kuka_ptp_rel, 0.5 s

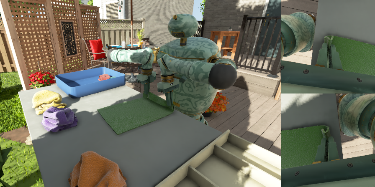R joints 111 26 -85 131 -118 115 155, 366 -74 851, -7 -3 -100, -100 -4 8, 5. L joints 117 30 -92 132 142 -117 49, 372 118 853, -6 16 -99, 100 -4 -7, 6. Torso joints 151. Base. Camera 975 620 1232, -58 -72 -39, -78 62 1

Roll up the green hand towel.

R: PTP_REL {A1 -1.62, A2 0.68, A3 -1.58, A4 -15.78, A5 8.20, A6 1.92, A7 -14.18}
R: GRIP(2.2)
L: PTP_REL {A1 -3.70, A2 0.49, A3 -0.07, A4 -16.10, A5 9.74, A6 -3.28, A7 -13.13}
L: GRIP(7.5)
